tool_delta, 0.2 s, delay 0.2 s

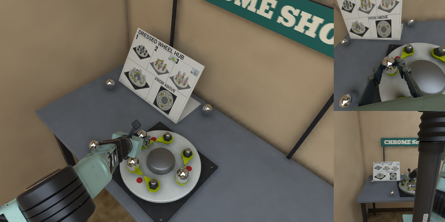R -54 842 619, 26 67 70, 94 -2 -33, 44. Base. Camera 951, 4 74 67, 100 -6 0

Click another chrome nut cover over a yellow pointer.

R492500507500500500491 B500500500
